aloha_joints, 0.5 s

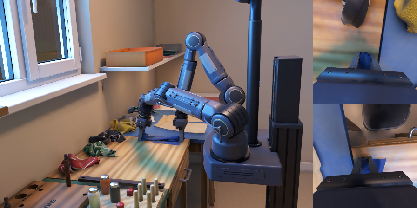R joints -18 35 -29 132 -15 14 8, 325 -232 773, 0 0 -100, 0 100 0, 21. L joints -33 91 27 36 -57 68 -120, 559 -225 775, 22 0 -97, 0 -100 0, 30. Torso joints 466. Base. Camera 41 1355 1353, 25 -94 -23, -97 -25 -4
[-0.582, 1.580, 0.466, 0.623, -0.988, 1.180, -2.086, 0.28, -0.313, 0.605, -0.514, 2.308, -0.266, 0.252, 0.141, 0.19, 0.466, 0.000, 0.000, 0.000]

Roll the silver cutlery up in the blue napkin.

[-0.581, 1.582, 0.466, 0.622, -0.987, 1.175, -2.086, 0.17, -0.307, 0.601, -0.509, 2.305, -0.265, 0.263, 0.137, 0.14, 0.466, 0.000, 0.000, 0.000]
